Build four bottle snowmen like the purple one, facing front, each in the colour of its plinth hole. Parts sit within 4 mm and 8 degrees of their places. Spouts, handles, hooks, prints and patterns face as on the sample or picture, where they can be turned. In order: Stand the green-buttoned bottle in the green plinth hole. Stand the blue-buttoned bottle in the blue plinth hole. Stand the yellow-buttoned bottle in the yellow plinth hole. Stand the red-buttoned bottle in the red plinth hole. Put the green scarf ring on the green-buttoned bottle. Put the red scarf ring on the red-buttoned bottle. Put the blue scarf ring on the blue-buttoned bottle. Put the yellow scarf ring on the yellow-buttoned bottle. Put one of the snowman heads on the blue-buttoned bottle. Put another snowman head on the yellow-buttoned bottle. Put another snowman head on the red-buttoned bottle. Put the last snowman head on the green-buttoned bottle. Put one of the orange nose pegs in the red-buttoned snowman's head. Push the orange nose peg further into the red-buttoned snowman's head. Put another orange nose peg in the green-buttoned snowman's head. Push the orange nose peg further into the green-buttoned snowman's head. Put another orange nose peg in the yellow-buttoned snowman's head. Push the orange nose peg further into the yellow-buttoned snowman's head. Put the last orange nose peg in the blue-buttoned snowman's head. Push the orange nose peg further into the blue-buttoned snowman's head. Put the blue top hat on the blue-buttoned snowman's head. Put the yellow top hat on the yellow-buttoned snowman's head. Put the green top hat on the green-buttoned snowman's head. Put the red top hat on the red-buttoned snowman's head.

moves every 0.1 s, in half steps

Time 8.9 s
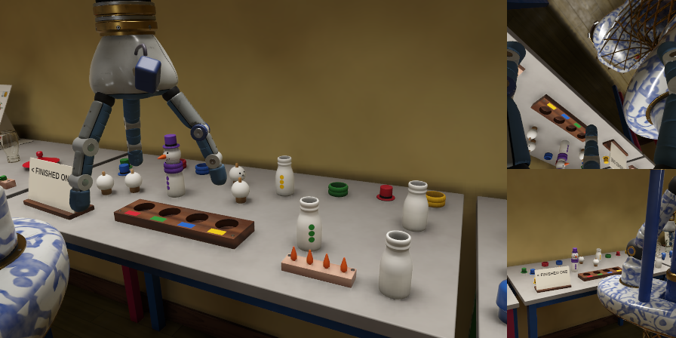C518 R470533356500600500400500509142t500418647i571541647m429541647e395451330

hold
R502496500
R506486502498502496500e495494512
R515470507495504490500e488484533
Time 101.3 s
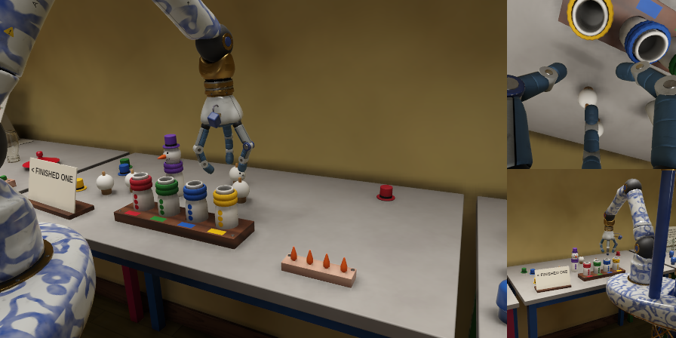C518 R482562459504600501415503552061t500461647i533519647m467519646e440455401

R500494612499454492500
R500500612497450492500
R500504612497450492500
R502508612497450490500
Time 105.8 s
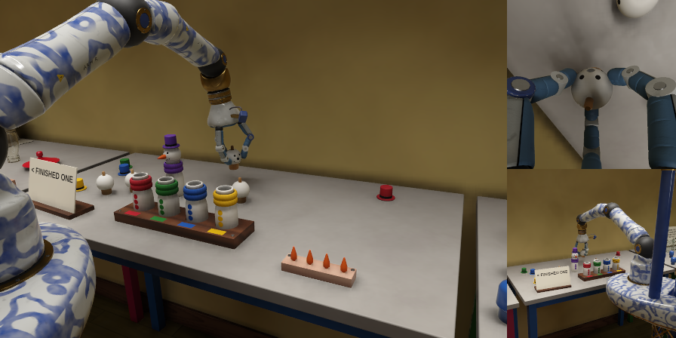C518 R481572505515599502401515491039t500473646i524514646m475514646e445488432

R478438413502548504500
R476446407502556504500
R474452408500562504500
R474458408498566504500
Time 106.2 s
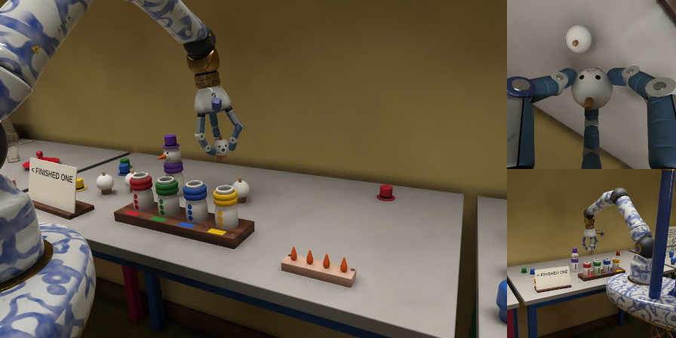C518 R475560485513599499407512534039t500473646i524514646m475514646e439467419

R476464407498566504500
R476466407498564502500
R473468404498562500500
R471474400496560500500
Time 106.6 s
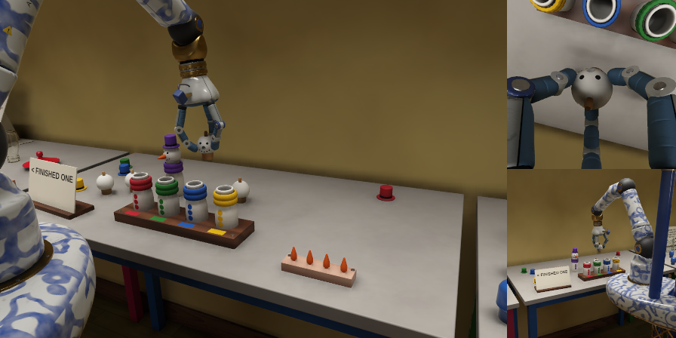C518 R470553464510599494432512573039t500473646i524514646m475514646e431455406

R473490402496548500500
R476508413498536500500
R484524443498522502500
R492532472
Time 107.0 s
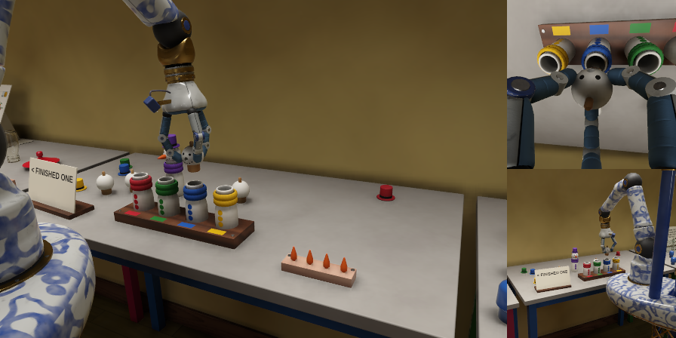C518 R465556449508599491451512586039t500473646i524514646m475514646e426449396

R497522492498502500500
hold
R500500500
hold
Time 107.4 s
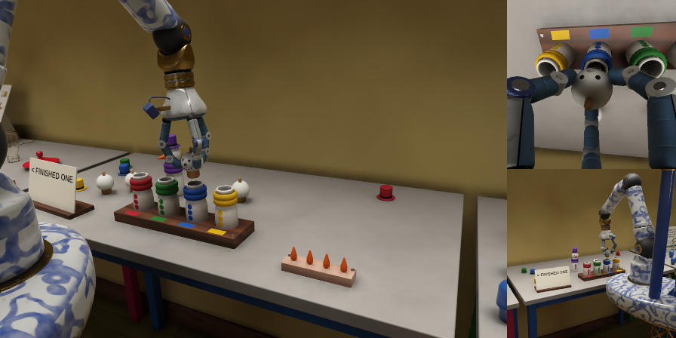C518 R465558448508599490451512586039t500473646i524514646m475514646e426449397

Ri476484487m526486487
R500504500
R500510500
R500510500
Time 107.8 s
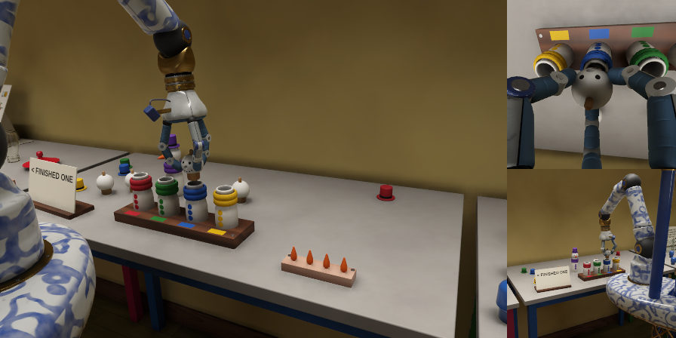C518 R465560448508599490451513586039t500473646i524514646m476515646e426449398

R500510500
R500512500
R500516500
R500518500
